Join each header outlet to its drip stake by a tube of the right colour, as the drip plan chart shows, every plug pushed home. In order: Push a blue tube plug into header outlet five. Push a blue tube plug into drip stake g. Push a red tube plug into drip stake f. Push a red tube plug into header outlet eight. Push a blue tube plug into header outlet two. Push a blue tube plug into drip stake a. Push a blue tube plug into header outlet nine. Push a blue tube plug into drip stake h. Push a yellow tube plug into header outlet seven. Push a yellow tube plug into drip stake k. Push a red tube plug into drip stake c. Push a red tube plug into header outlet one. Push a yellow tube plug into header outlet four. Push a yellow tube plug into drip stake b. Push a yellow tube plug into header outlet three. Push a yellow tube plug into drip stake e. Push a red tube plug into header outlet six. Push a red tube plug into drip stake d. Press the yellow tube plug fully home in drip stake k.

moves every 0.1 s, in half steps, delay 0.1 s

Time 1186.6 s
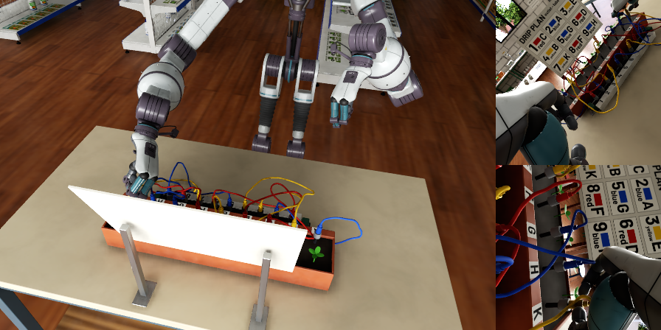C542 R423681422444575466543492410008t524538633i526578635m509554592e437646576 L577649474515599491553500585014t524466633i526417635m509446593e657663555

Rt500501500i501495500
Rt500501500i501495500
Rt500503500i500495500
Rt500504500i500496500
Rt500504500i500495500
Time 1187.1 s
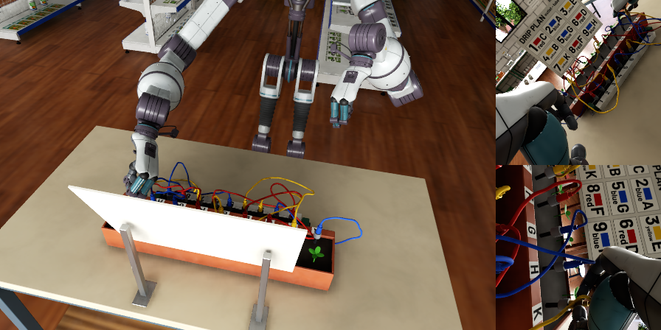C542 R423681422444575466543492410002t524541633i527571635m509554592e437646576 L577649474515599491553500585014t524466633i526417635m509446593e657663555

Rt500499500i500499500
Rt501506497i501494497m500500499
Rt501512495i502489494m500500496
Rt502516493i503485492
Rm500500496
Rt502516493m500500496
